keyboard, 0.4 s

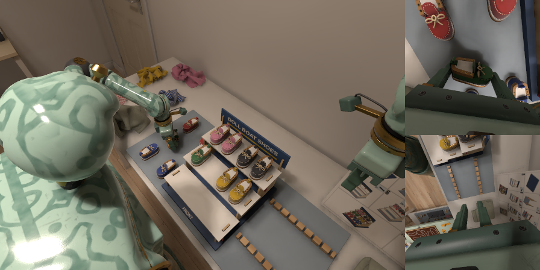R 289 389 214, 0 100 0, 75 0 66, 23. L -149 746 619, 13 99 4, 17 2 -99, 87. Base. Camera 799, -2 76 65, 100 2 0

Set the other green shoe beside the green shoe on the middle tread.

L> a19 r2 w28 i7 q8 l27 x6
